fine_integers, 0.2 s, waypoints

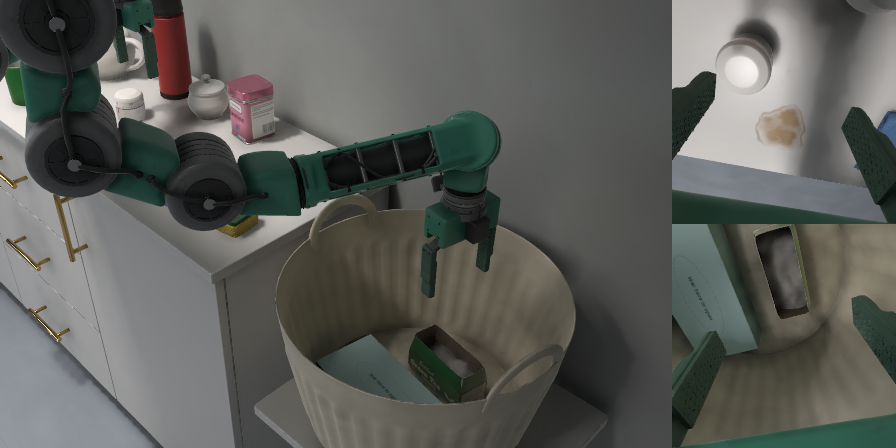R 453 -469 804, 1 -1 -100, 98 -19 1, 104. L 399 338 937, 0 0 -100, 0 -100 0, 104. Camera -343 -1005 1562, 57 58 -57, 71 -70 0
45267,-46883,80417,24152,19954,18,10400,39936,33791,93691,31415,4,-7,10400

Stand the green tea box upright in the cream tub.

45267,-46883,86217,24280,19908,22,10400,39939,33789,93695,31416,3,1,10400
